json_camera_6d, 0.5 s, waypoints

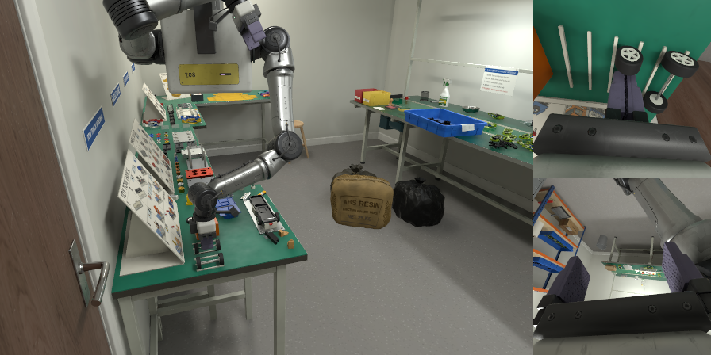R -34 -423 1043, 44 87 22, -20 -15 97, 94. L -193 217 1093, 1 92 40, 29 38 -88, 1. Base. Camera 674, -1 -92 -40
{"right": {"position": [-0.034, -0.423, 1.043], "rotation": [-0.874, 0.473, -0.107, -0.199, -0.148, 0.969], "gripper": 0.094}, "left": {"position": [-0.193, 0.217, 1.093], "rotation": [0.957, -0.123, 0.263, 0.291, 0.379, -0.879], "gripper": 0.001}, "base": [0.000, 0.000, 0.000]}

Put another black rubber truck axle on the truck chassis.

{"right": {"position": [-0.034, -0.423, 1.043], "rotation": [-0.874, 0.473, -0.107, -0.199, -0.148, 0.969], "gripper": 0.094}, "left": {"position": [-0.161, 0.136, 1.132], "rotation": [0.957, -0.121, 0.265, 0.291, 0.375, -0.880], "gripper": 0.004}, "base": [0.000, 0.000, 0.000]}
